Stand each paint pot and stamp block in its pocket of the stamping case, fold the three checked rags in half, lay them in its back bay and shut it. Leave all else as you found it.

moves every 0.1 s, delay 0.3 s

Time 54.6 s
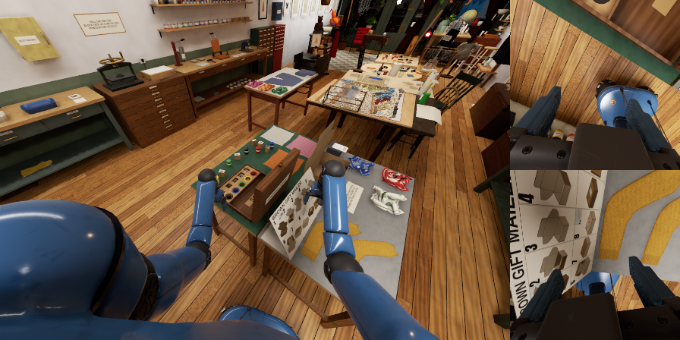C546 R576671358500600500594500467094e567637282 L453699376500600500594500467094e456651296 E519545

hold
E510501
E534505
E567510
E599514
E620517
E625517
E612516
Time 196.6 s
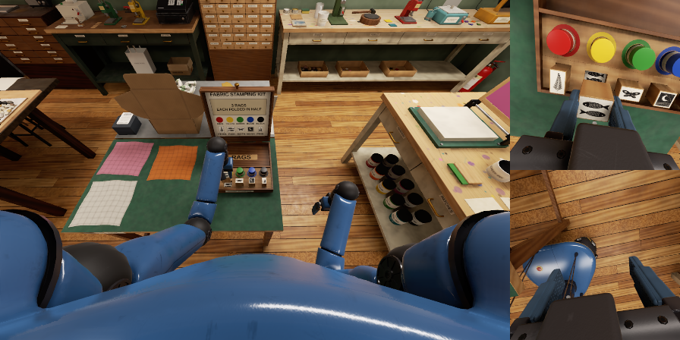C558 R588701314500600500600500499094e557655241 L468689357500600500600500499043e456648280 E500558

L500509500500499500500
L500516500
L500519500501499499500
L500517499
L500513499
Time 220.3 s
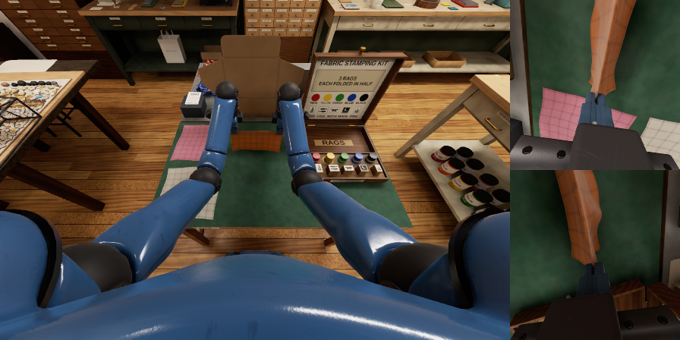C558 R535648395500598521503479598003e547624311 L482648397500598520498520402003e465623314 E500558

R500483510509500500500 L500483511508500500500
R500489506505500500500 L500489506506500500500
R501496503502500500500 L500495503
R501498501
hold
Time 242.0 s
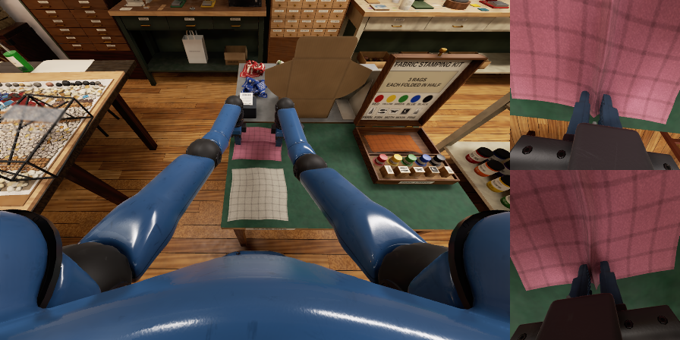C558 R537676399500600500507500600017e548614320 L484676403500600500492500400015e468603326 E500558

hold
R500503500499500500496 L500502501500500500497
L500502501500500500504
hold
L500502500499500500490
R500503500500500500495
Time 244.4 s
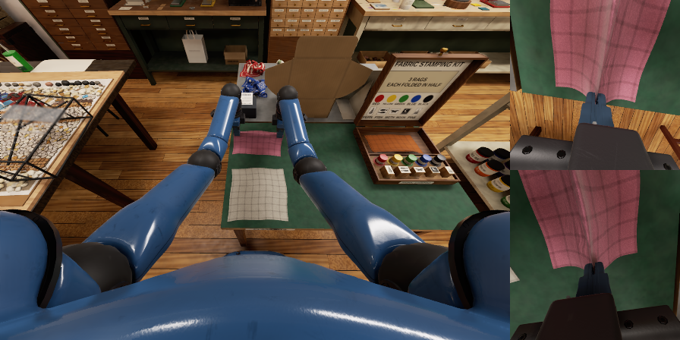C558 R537659399500600508508492599003e548617317 L483659403501600508493508401002e466613320 E500558

R498475504509498500500 L498475501508499500500
R498475505509499500500 L497475502508499500500
R498474506509499499500 L497475503509498500500
R497475506508498499500 L497475503509498500500
R497477506508498500500 L497477503508499500500
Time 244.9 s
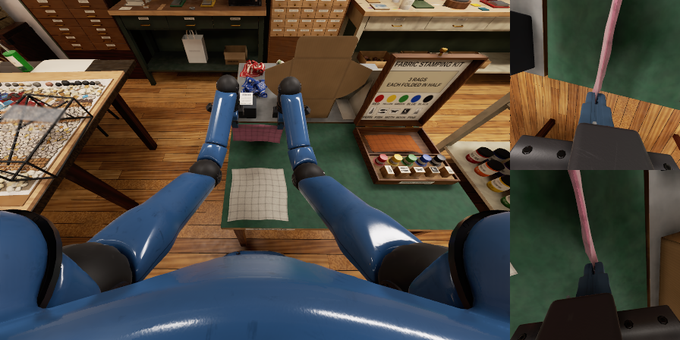C558 R536645401500597523505477597003e547620315 L482645403501597523496523403002e466618317 E500558

R498483505506499500500 L497483502506499500500
R499489503504500500500 L498490502504499500500
L499495501
hold
R500500500
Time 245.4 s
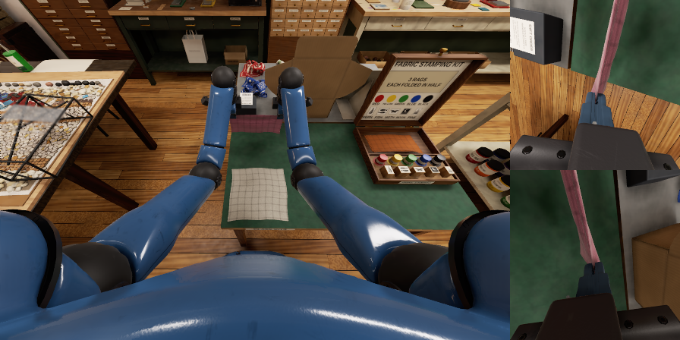C558 R535634404500593536502464593003e546620315 L481633405501593537498537407002e466619316 E500558

hold
hold
hold
hold
R499499500 L499500500
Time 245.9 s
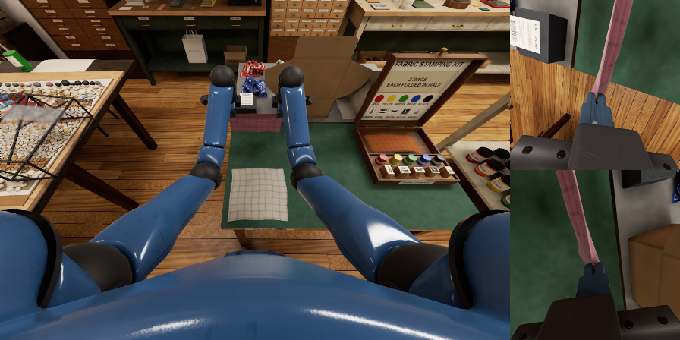C558 R534633404500593537502463593003e546620315 L481633405501593537499537407002e466619316 E500558

hold
hold
R500500499
hold
hold
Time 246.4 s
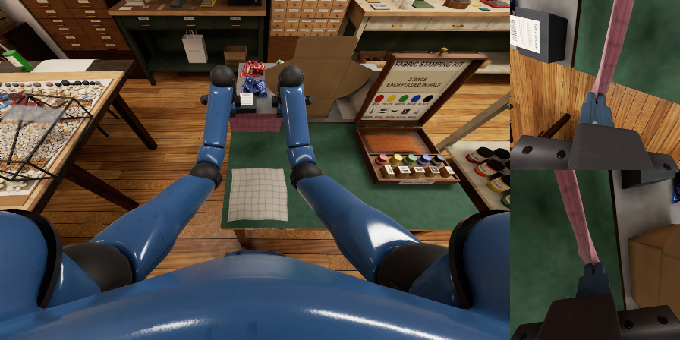C558 R534633404500593537502463593003e546619315 L481633405501593537499537407002e466619316 E500558

hold
hold
hold
hold
hold
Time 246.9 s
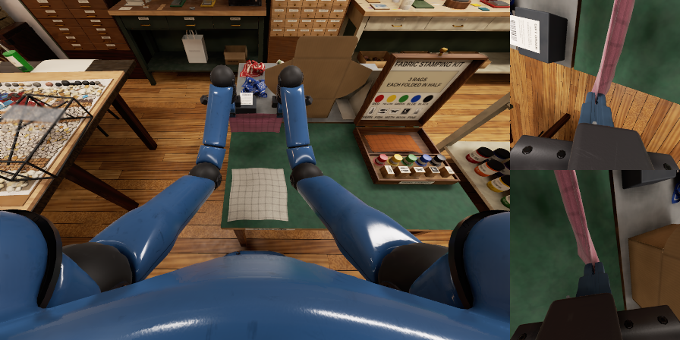C558 R534633404500593537502463593003e546620315 L481633405501593537499537407002e466619316 E500558

hold
hold
hold
hold
B500497500
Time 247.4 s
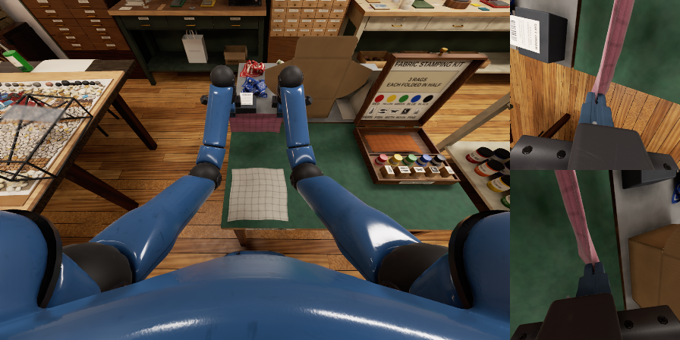C558 R534633404500593537502463593003e546620315 L481633405501593537499537407002e466619316 E500558

B500493500
B500486500
B500480500
R503500500 L502499499 B500474500
B499470500
B499465500
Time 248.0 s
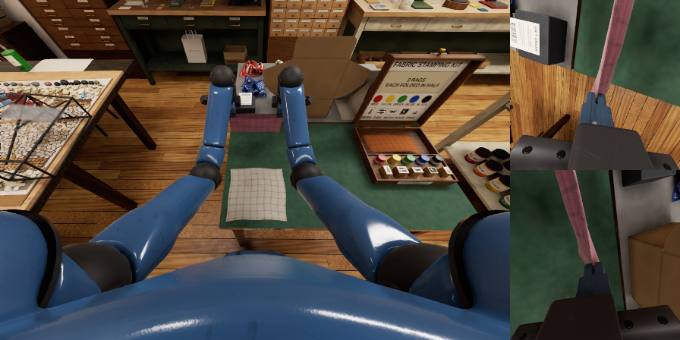C558 R534633404501593537502463593003e548620315 L481633405501593537499537407002e468619316 E500558

B499460500
B500455500
B500451500
B500446500
B499443500
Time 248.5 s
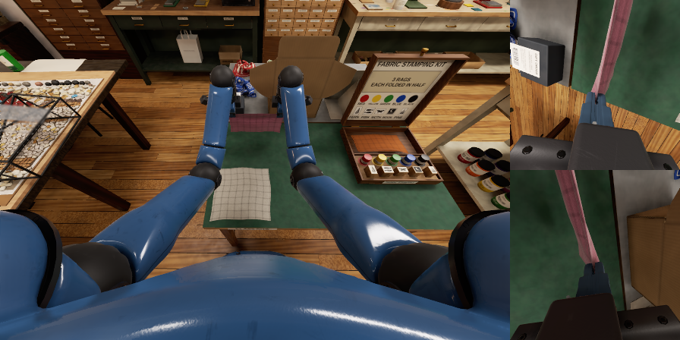C558 R534633404500593537502463593003e549620315 L481633405501593537499537407002e469619316 E500558

B499440500
B499438500
B499435500
B499433500
B500432500
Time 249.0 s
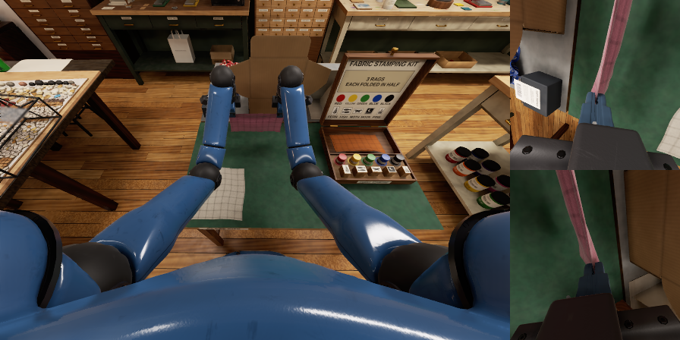C558 R534633404500593537502463593003e549620315 L481633405501593537499537407002e469619316 E500558

B500431500
B499431500
B499431500
B499432500
B499433500
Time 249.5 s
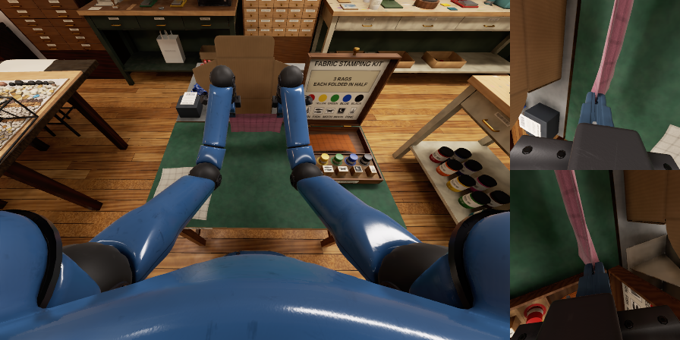C558 R534633404500593537502463593003e550620315 L481633405501593537499537407002e469619316 E500558

B499434500
B500436500
B500439500
B499442499
B499446499
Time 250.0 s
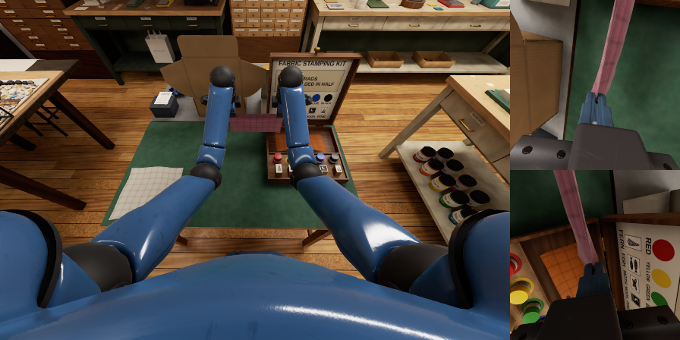C558 R534633404500593537502463593003e549620315 L481633405501593537499537407002e469619316 E500558

B499450500
B500454501
B500458500
B500463500
B499468500
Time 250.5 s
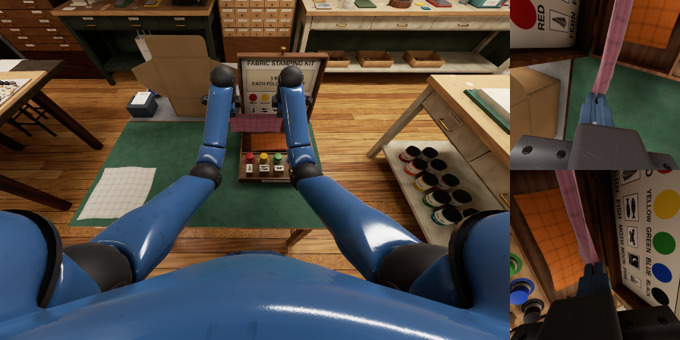C558 R534633404500593537503463593003e548620315 L480633405501593537498537407002e468619316 E500558

B499473500
B500479500
B500484500
B500490500
hold
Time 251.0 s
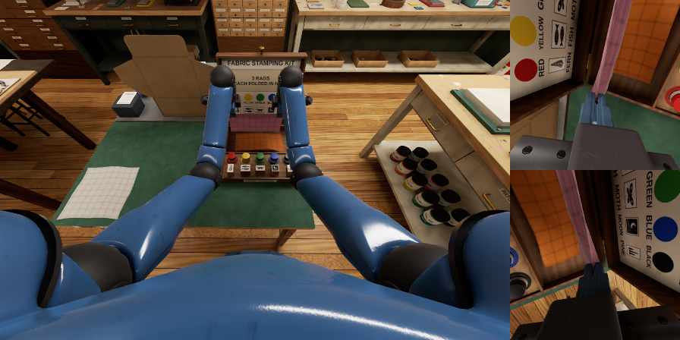C558 R534633404500593537503463593003e546620315 L480633405500593537498537407002e466619316 E500558

hold
hold
hold
hold
hold
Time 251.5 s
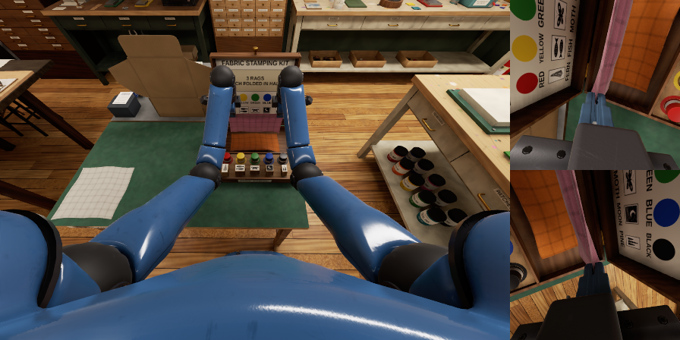C558 R534633404500593537502463593003e546620315 L481633405501593537499537407002e466619316 E500558

hold
hold
hold
hold
hold
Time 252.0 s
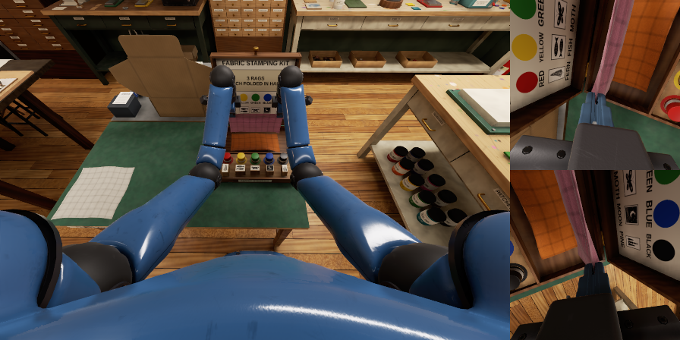C558 R534633404500593537502463593003e546620315 L481633405501593537499537407002e465619316 E500558

hold
hold
hold
hold
R499502505 L500502505
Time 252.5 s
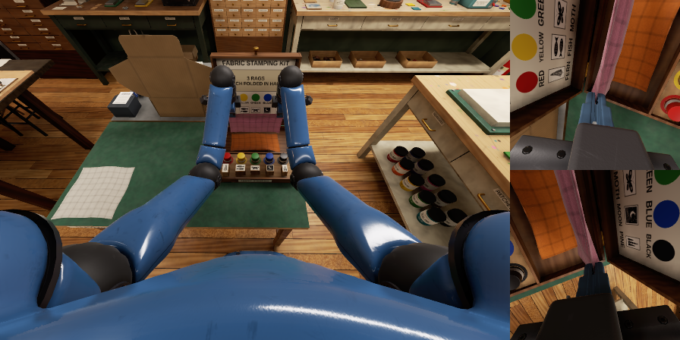C558 R534633404500593537502463593003e546620315 L481633405501593537499537407002e466619316 E500558

R499506511 L499506511
R499510519500499500500 L498511518
R498513525 L498514524
R498514523501499499500 L498515524501499500500
R498515518 L499515518
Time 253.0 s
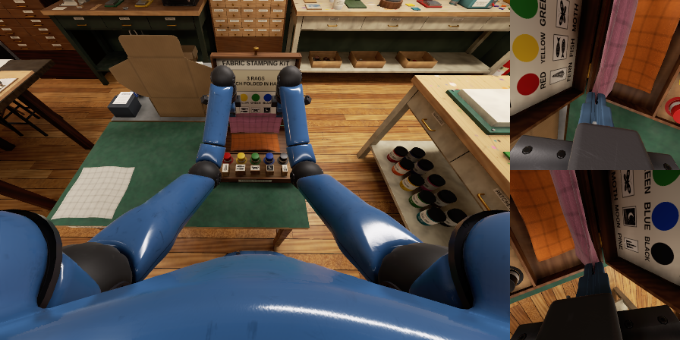C558 R534636409500593537502463593003e546617317 L480636409501593537499537407002e465617318 E500558

R499516509 L500515508
R500515500 L500515500
R500514494 L500515494500500500500
R500512491 L500513491
R500511488 L500511488
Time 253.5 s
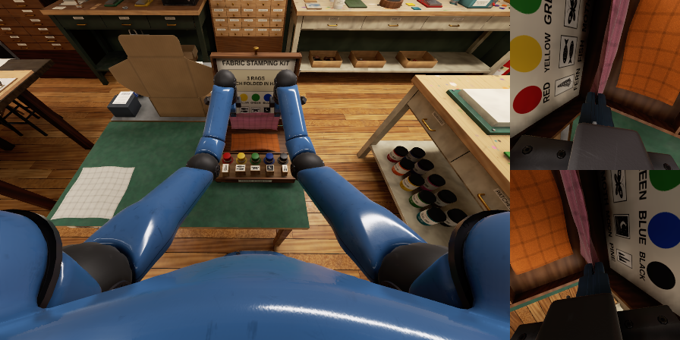C558 R533644416501593537501463593003e545614319 L480644417500593538499538407002e465614320 E500558

R500511486 L500511486
R500512485 L500512485
R500513484 L500512485
R500513484 L500513484
R500513484 L500513484
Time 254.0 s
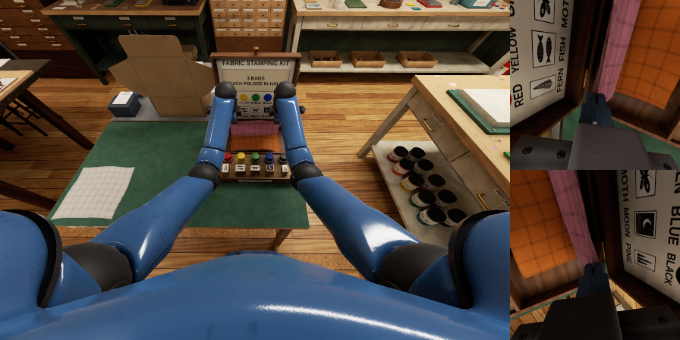C558 R533651410501593538501462593003e546622313 L480651410500593538499538407002e464622314 E500558

R500513485 L500513485
R500513485 L500513485
R500512485 L500513485
R500512485 L500512485
R500512486 L500512485
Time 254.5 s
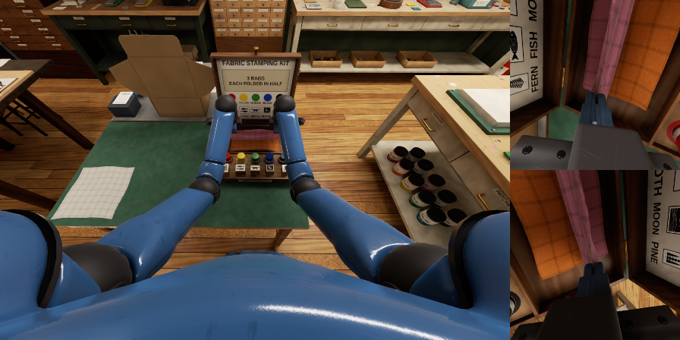C558 R533658402501593537501463593003e546630305 L480658402500593538499538407002e463630306 E500558

R500512486 L500511486
R500511486 L500511487
R500510488 L500510488
R500509490 L500509489
R500507491 L500507491
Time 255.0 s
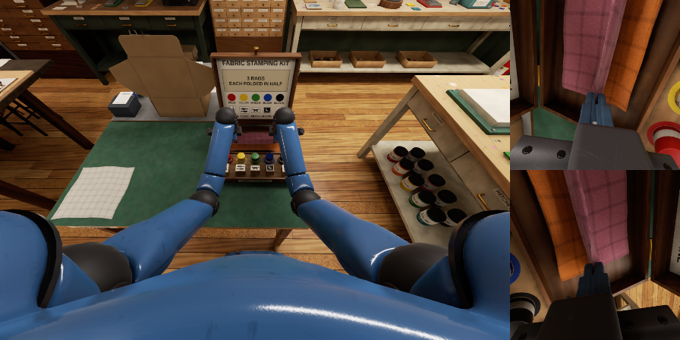C558 R533665394501593537501463593003e547637298 L480665394500593537499537407002e462637299 E500558

R500505493 L500505493
R500503495 L500503496
L500502498
hold
R500500500
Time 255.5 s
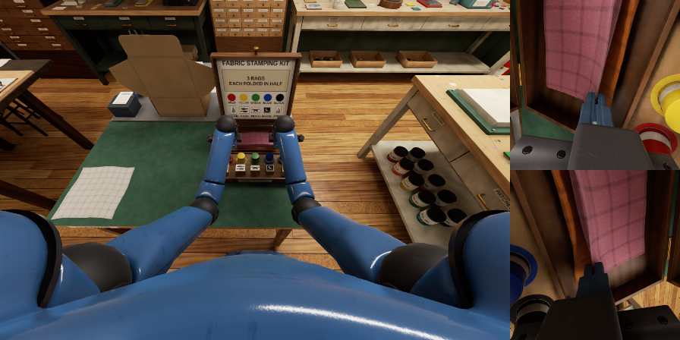C558 R533669389501593537501463593003e548640293 L479669390500593537499537407002e462640295 E500558

hold
R500500500500500500515 L500499500500500500515
hold
hold
hold
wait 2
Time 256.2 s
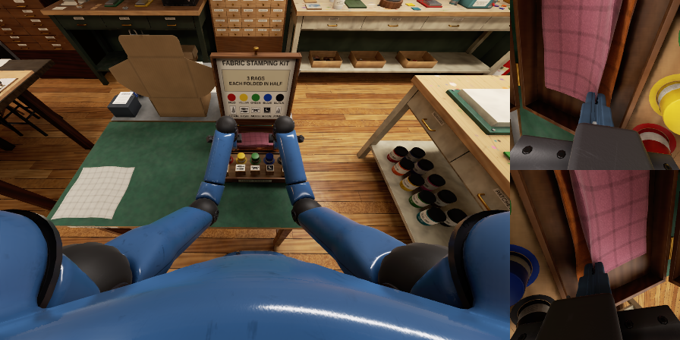C558 R533669389501593537501463593009e548640293 L480669390500593537499537407013e462640294 E500558

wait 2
R500498499 L500498499
R500495498 L500496498
R500492497 L500492497
R500489496500499501504 L500489496500500500504
R500486498499499501500 L500486498499500500500
R500484501497500500514 L500484501496500500514
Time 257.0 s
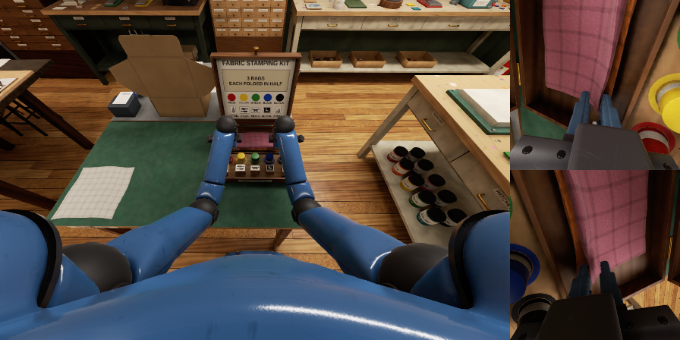C558 R533668389501593537501463593018e548640293 L479668389500593537499537407017e462640294 E500558

R500483505494500500500 L500483505494500500500
R500486507491500500518 L500485507491500500511
R500491508488500500500 L500491508488500500500
R500496509485499500508 L500496508486500500508
R500498509485499499500 L500498507485499500500
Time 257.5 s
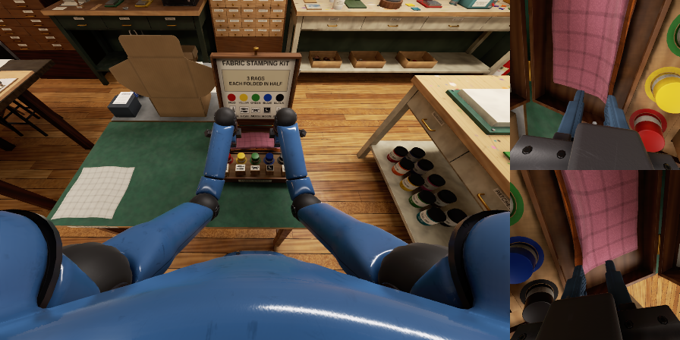C558 R533660390500595531500469595038e547634301 L480660390500595531499531405038e463634302 E500558

R500497508486500499500 L500497507485499500500
R500498505489500500500 L500497505489500499500
R500498503492500500500 L500498503493500499500
L500499501496500500500
R500498500
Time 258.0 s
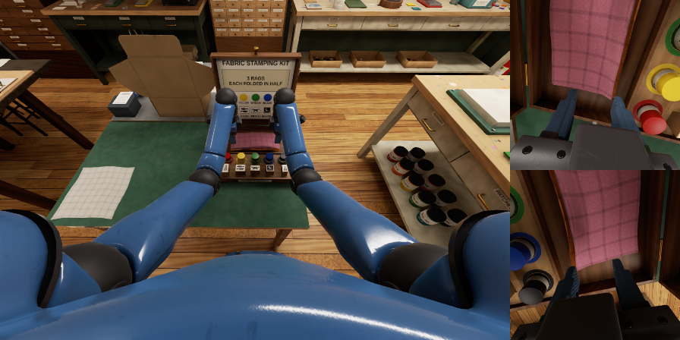C558 R533658394500600506500494600050e546619315 L480658394500600505500505400050e464619316 E500558

hold
hold
hold
hold
hold
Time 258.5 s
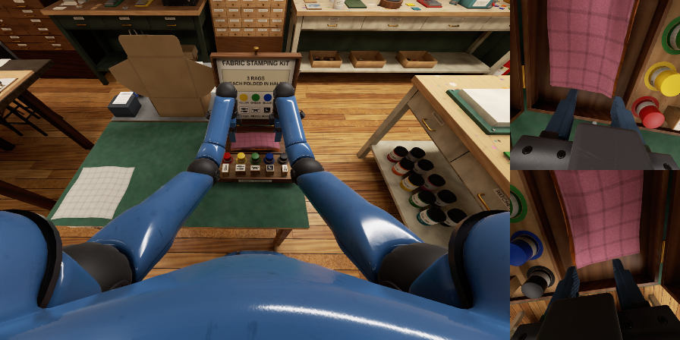C558 R533657395500600501500499600050e546616318 L480657395500600500500500400050e464617318 E500558

L501500500
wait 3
B500502500
B500509500
B500519500
B500529500
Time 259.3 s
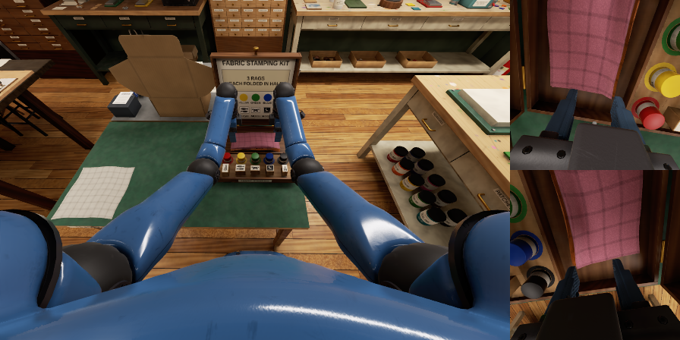C558 R533657395500600501500499600050e545616317 L480658395500600500500500400050e464617318 E500558

B499538500
B499546500
B499553500
B500558500
B499561500
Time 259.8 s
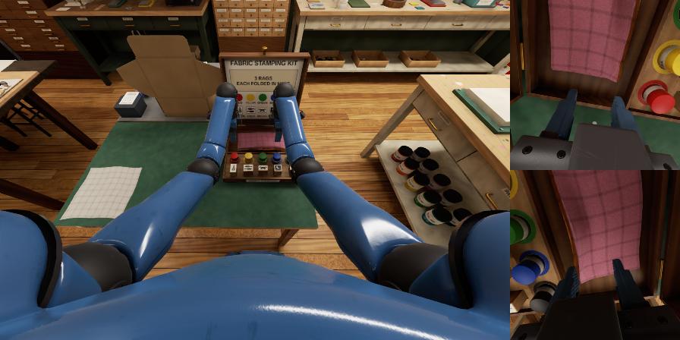C558 R533657395500600501500499600050e542616317 L480658395500600500500500400050e461617318 E500558

B499563500
B499564500
B500563499
B499561500
B499558500
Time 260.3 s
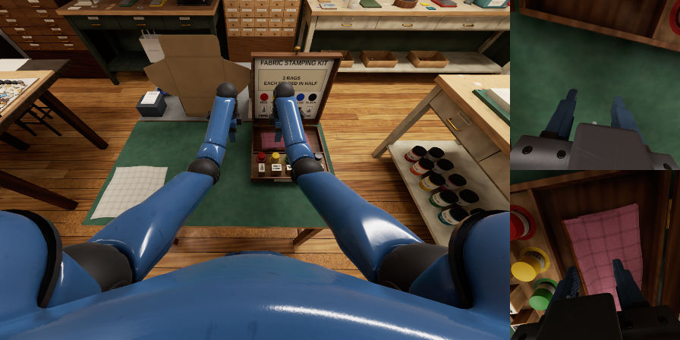C558 R533657395500600501500499600050e542616317 L480658395500600500500500400050e461617318 E500558

B499552500
B500546500
B500538500
B500530500
B499521500
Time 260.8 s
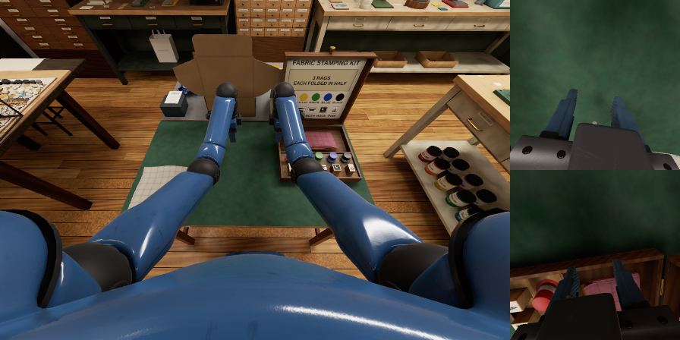C558 R533657395500600501500499600050e544616317 L480658395500600500500500400050e463617318 E500558

B500511500
B499504500
B497504500
B492510500
B488517500
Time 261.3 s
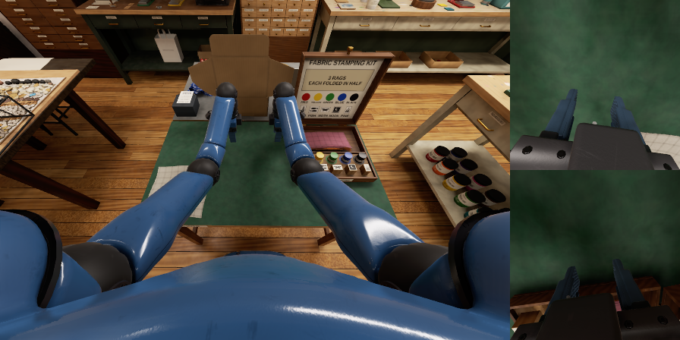C558 R533657395500600501500499600050e547616317 L480658395501600500500500400050e466617318 E500558

R496498498500499500500 B484523500
L496498498 B481528500
B478532500
B475536499
B473539499
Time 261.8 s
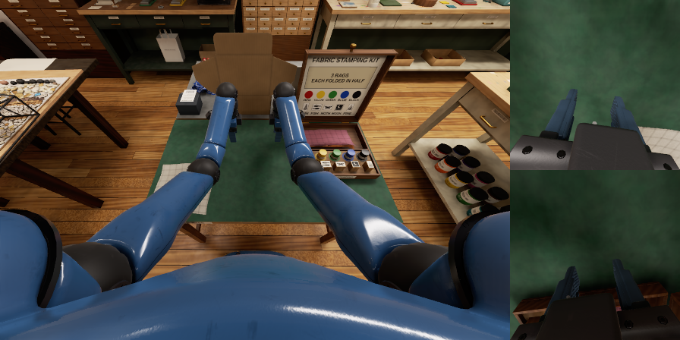C558 R533658395499600500499500600050e544616316 L480658395500600500500500400050e463617317 E500558

B471542499
B469544500
B467546500
B467547500
B467548499
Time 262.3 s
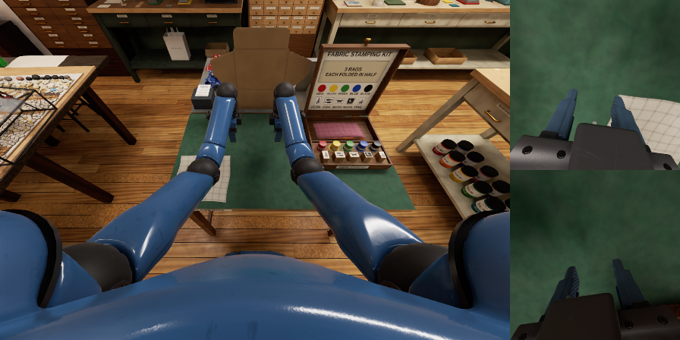C558 R533658395499600500499500600050e543616316 L480658395500600500500500400050e462617316 E500558

B467548499
B467547500
B468545500
B470543500
B472540500
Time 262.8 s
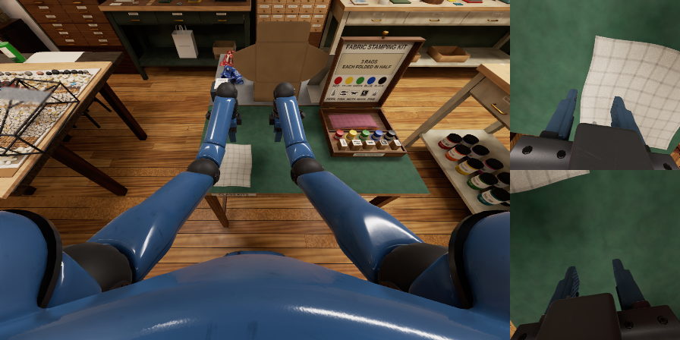C558 R533657395500600500499500600050e543616316 L480658395500600500500500400050e462617317 E500558

B474537500
B476533499
B480529499
B483524500
B487519500
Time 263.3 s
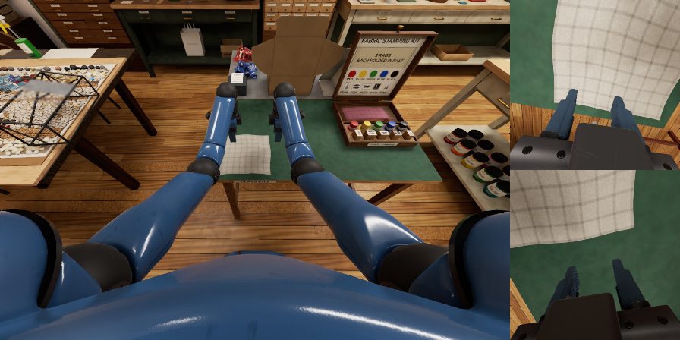C558 R533657395500600500499500600050e545616316 L480657395500600500500500400050e463617317 E500558

B491513500
B495508500
hold
hold
hold
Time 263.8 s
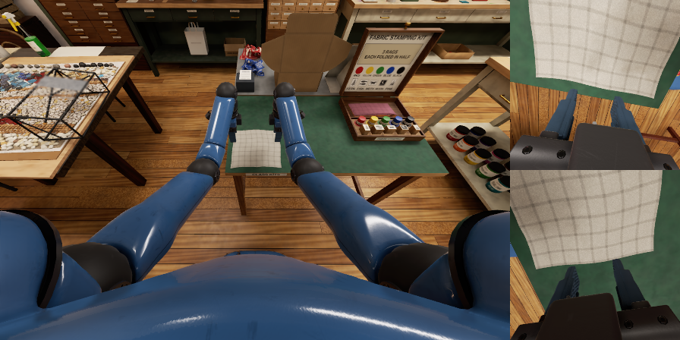C558 R533657395500600501499499600050e546616318 L480657395500600500500500400050e465617319 E500558

hold
hold
R500506499 L500506499
R502514498 L501514498
R503522498 L503522497
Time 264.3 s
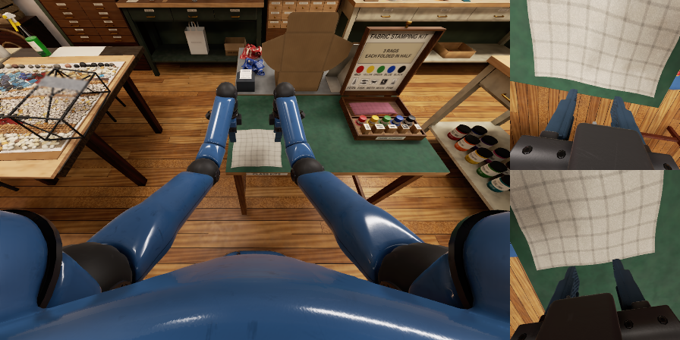C558 R533658395499600500499500600050e546616317 L480658395500600500500500400050e464617318 E500558

R504527498500501500500 L504527498
R504528497 L504528498
R503525497 L503525497
R502518498 L501518498
R501511499 L500511499
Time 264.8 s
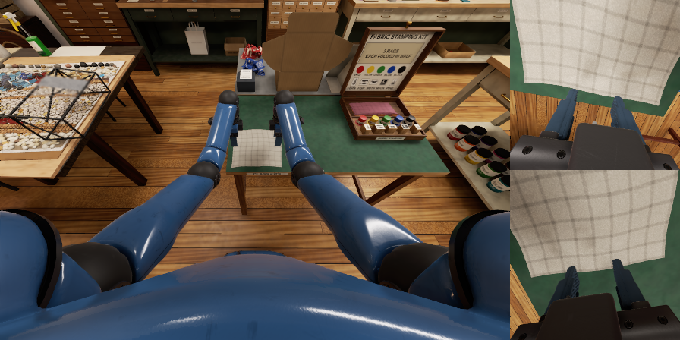C558 R534668394500600500500500600050e547620315 L481668394500600500500500400050e465619316 E500558

R500507500 L500507500
R500505500 L500504500
L500502500
hold
hold
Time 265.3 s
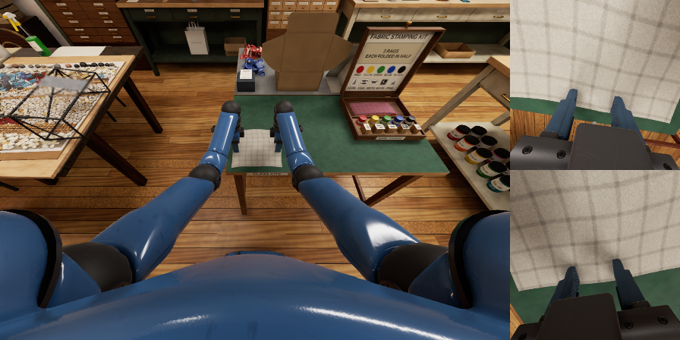C558 R535676393500600500500500600050e547621314 L482676393500600500500500400050e465621315 E500558

hold
R500501500500501500494 L500500500500500500494
L500501500
hold
hold
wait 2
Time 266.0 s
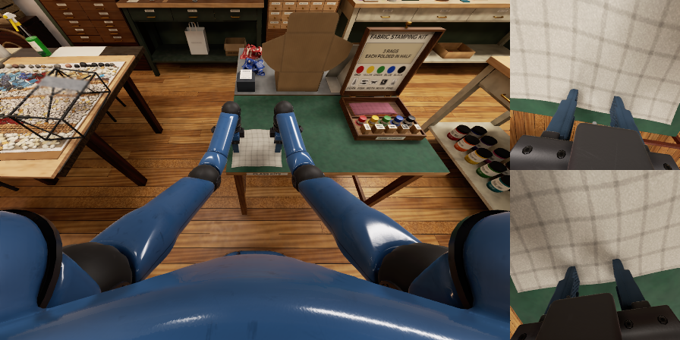C558 R535676393500600500500500600050e547621314 L482676393500600500500500400044e465621315 E500558

R500502500500500500494 L500501500500500500495
hold
L500501500500500500497
hold
R500502500500499500494 L500501501500500500496
